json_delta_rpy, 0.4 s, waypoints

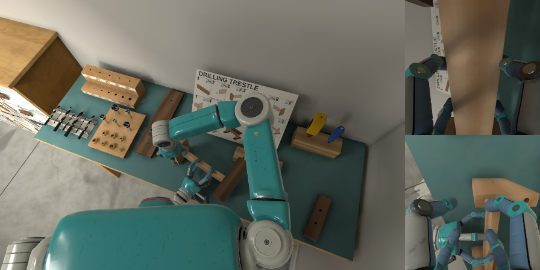R 372 -11 158, 6 1 -100, 11 -99 0, 57, tips 0 -35 123, 31 0 121, 0 35 123, -35 0 123. L 339 -127 73, 77 -64 1, -44 -55 -71, 78, tips 0 48 123, 44 0 123, 0 -43 122, -49 0 122. Base. Camera 28 -166 1025, 44 4 -90, -4 -100 -7

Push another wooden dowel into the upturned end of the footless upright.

{"right": {"position": {"x": -5.3, "y": -2.6, "z": -7.0}, "rotation": {"roll": -0.8, "pitch": 3.3, "yaw": 0.3}, "grip": 0.32, "thumb": {"thumb_x": 0.0, "thumb_y": 9.5, "thumb_z": 1.0}, "index": {"index_x": -5.2, "index_y": 0.0, "index_z": 3.2}, "middle": {"middle_x": 0.0, "middle_y": -10.5, "middle_z": 0.0}, "ring": {"ring_x": 10.5, "ring_y": 0.0, "ring_z": 0.0}}, "left": {"position": {"x": 0.7, "y": -0.6, "z": 0.4}, "rotation": {"roll": 0.1, "pitch": 0.1, "yaw": 0.0}, "grip": 0.50, "thumb": {"thumb_x": 0.0, "thumb_y": -44.2, "thumb_z": -15.1}, "index": {"index_x": -59.8, "index_y": -4.0, "index_z": -37.0}, "middle": {"middle_x": 5.0, "middle_y": 56.9, "middle_z": -39.0}, "ring": {"ring_x": 56.1, "ring_y": -5.0, "ring_z": -29.0}}}
